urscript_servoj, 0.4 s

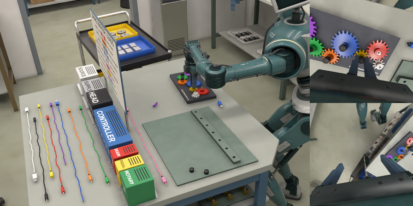R joints 157 42 -121 98 -42 103 -132, 354 -218 351, 0 0 -100, 0 100 0, 110. L joints 87 41 -85 99 88 -93 98, 474 173 54, 1 0 -100, -65 76 -1, 17. Torso joints 331. Base. Camera -63 1774 986, 37 -77 -52, -92 -38 -8
servoj([2.7419, 0.7373, -2.1064, 1.7141, -0.7326, 1.8058, -2.2983]) # right
rq_move(0) # right
servoj([1.5183, 0.7152, -1.4866, 1.7267, 1.5343, -1.6188, 1.7186]) # left
rq_move(216) # left
set_torso([0.331])
set_base([0.000, 0.000, 0.0000])

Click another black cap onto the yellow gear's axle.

servoj([2.7431, 0.7366, -2.1059, 1.7125, -0.7318, 1.8075, -2.2985]) # right
servoj([1.5235, 0.7145, -1.4806, 1.7265, 1.5430, -1.6297, 1.7185]) # left
rq_move(255) # left
